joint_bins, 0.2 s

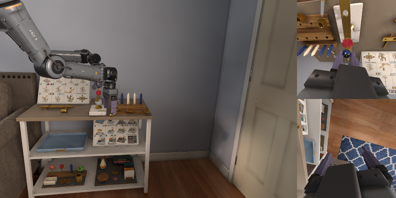R joints 25 -10 -21 60 -3 -86 26, 533 -34 879, 0 0 -100, 0 -100 0, 94. L joints 30 19 -15 68 -42 -80 -83, 613 333 948, 23 27 -94, -75 66 0, 25. Torso joints 590. Base. Camera 51 -1058 1225, 58 78 -24, 81 -59 5

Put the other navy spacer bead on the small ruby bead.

128 128 128 128 128 128 128 255 129 130 121 123 133 134 128 39 128 128 128 128
